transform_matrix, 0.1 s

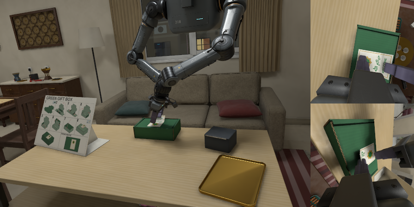R 324 -126 95, 70 12 -71, 70 13 71, 0. L 409 -118 99, 6 -37 -93, -98 -17 0, 0. Base. Camera 1385 517 545, -81 -51 -29, -50 86 -10
right matrix: -0.177 0.696 0.695 0.324 0.984 0.126 0.125 -0.126 0.000 0.707 -0.708 0.095; gripper: 0.000
left matrix: 0.162 -0.985 0.064 0.409 -0.912 -0.174 -0.372 -0.118 0.378 0.001 -0.926 0.099; gripper: 0.000
base: 0.000 0.000 0.000

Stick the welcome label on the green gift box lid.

right matrix: -0.177 0.698 0.694 0.324 0.984 0.125 0.125 -0.126 0.000 0.705 -0.709 0.096
left matrix: 0.162 -0.985 0.064 0.410 -0.913 -0.174 -0.370 -0.119 0.375 0.002 -0.927 0.084
